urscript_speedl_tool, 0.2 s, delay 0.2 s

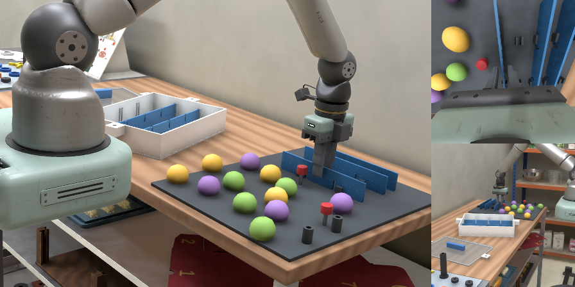R 265 458 1280, 0 100 0, 75 0 66, 20. Base. Camera 499, 3 31 95, 100 -8 0

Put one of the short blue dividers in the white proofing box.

speedl(in_tool([0.000, 0.000, 0.000, 0.00, 0.00, 0.00]), a=5)
rq_move(255)
set_base([0.000, 0.000, 0.00])
